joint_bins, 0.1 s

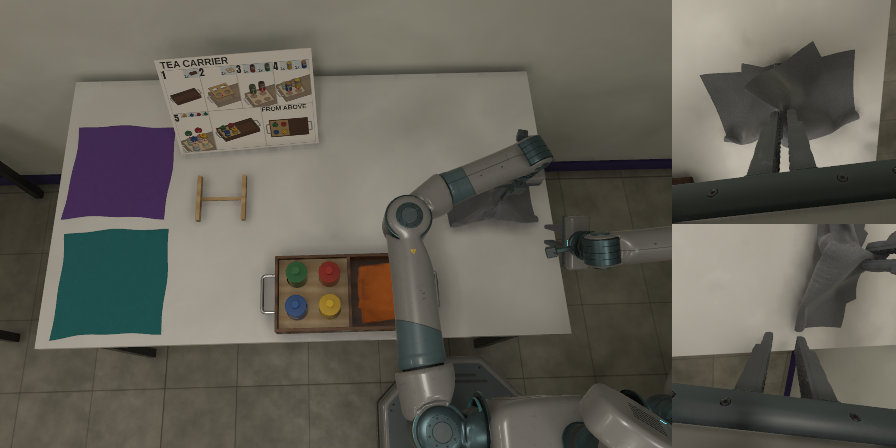R joints 99 39 -102 133 66 -82 5, 547 -151 92, 42 1 -91, 91 2 42, 30. L joints 92 9 -90 77 92 -91 70, 661 -24 95, 0 0 -100, 4 -100 0, 10. Torso joints 637. Base. Camera 141 436 1417, 32 0 -95, -1 -100 0

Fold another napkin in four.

128 128 128 128 128 128 128 61 126 128 127 128 126 130 128 10 128 128 128 128
